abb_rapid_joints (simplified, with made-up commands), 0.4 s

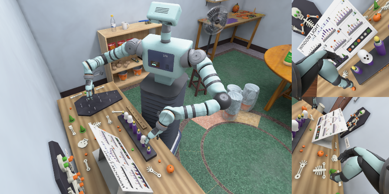R joints 9 62 3 118 93 -88 28, 421 -351 250, 0 0 -100, 91 42 0, 45, tips 12 11 104, 20 68 105, 5 68 105. L joints 56 54 -68 104 61 -59 60, 499 146 148, -1 0 -100, -89 45 1, 66, tips 13 0 105, 20 -79 106, 5 -78 105. Torso joints 332. Base. Camera 994 382 957, -67 -37 -65, -47 88 -2
T_ROB_R: MoveAbsJ [9.4,61.8,3.0,118.0,92.7,-87.9,28.4], v10, fine, tool0;
T_ROB_R: g_MoveTo 44.6;
T_ROB_R: Set_thumb [12.4,10.6,104.5];
T_ROB_R: Set_index [20.1,67.7,105.0];
T_ROB_R: Set_middle [5.2,67.9,105.2];
T_ROB_L: MoveAbsJ [55.6,54.0,-67.6,103.7,61.1,-59.5,60.1], v10, fine, tool0;
T_ROB_L: g_MoveTo 66.0;
T_ROB_L: Set_thumb [12.5,0.0,104.6];
T_ROB_L: Set_index [20.0,-78.7,105.8];
T_ROB_L: Set_middle [5.5,-78.4,105.4];
Set_torso [331.6];
Set_base [0.0,0.0,0.0];

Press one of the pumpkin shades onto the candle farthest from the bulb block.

T_ROB_R: MoveAbsJ [9.4,61.8,3.0,118.0,92.6,-87.9,28.4], v10, fine, tool0;
T_ROB_R: g_MoveTo 44.9;
T_ROB_R: Set_thumb [12.6,9.9,104.4];
T_ROB_R: Set_index [20.1,67.8,105.0];
T_ROB_R: Set_middle [5.1,68.0,105.1];
T_ROB_L: MoveAbsJ [55.6,61.2,-71.1,88.1,91.0,-39.1,5.3], v300, fine, tool0;
T_ROB_L: g_MoveTo 69.2;
T_ROB_L: Set_thumb [12.6,1.8,104.5];
T_ROB_L: Set_index [19.9,-80.1,105.7];
T_ROB_L: Set_middle [5.3,-80.2,105.4];
Set_base [0.1,-0.2,0.0];
